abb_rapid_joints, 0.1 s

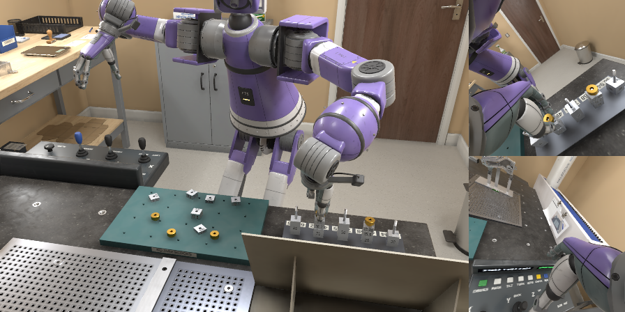R joints 124 96 -70 143 80 -91 61, 350 -332 273, 0 0 -100, 95 -30 0, 96, tips 15 -12 123, 21 106 124, 4 106 125, -13 107 122. L joints 116 58 -106 71 112 -109 -152, 424 404 93, 0 0 -100, 96 26 0, 13, tips 16 -33 124, 24 -60 125, 6 -61 125, -10 -43 56. Torso joints 444. Camera 1225 640 695, -76 -44 -48, -50 87 -1
T_ROB_R: MoveAbsJ [124.4,96.5,-70.5,142.9,79.6,-91.4,61.4], vmax, fine, tool0;
T_ROB_R: g_MoveTo 96.0;
T_ROB_R: Set_thumb [15.0,-12.0,123.1];
T_ROB_R: Set_index [21.1,105.6,124.2];
T_ROB_R: Set_middle [4.0,106.3,125.3];
T_ROB_R: Set_ring [-12.5,106.7,121.6];
T_ROB_L: MoveAbsJ [115.9,58.3,-106.3,70.6,112.4,-109.2,-152.4], vmax, fine, tool0;
T_ROB_L: g_MoveTo 13.2;
T_ROB_L: Set_thumb [15.5,-32.6,124.4];
T_ROB_L: Set_index [24.2,-60.2,125.1];
T_ROB_L: Set_middle [6.0,-61.3,125.3];
T_ROB_L: Set_ring [-10.0,-43.1,56.1];
Set_torso [443.8];

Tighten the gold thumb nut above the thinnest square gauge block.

T_ROB_R: MoveAbsJ [124.3,96.5,-70.5,142.9,79.5,-91.3,61.4], vmax, fine, tool0;
T_ROB_L: MoveAbsJ [115.9,58.1,-106.3,70.3,112.5,-109.2,-152.1], vmax, fine, tool0;
T_ROB_L: g_MoveTo 0.0;
T_ROB_L: Set_thumb [14.5,-38.6,122.4];
T_ROB_L: Set_index [22.7,-56.2,123.6];
T_ROB_L: Set_middle [6.0,-57.8,123.8];
T_ROB_L: Set_ring [-10.0,-43.2,56.1];
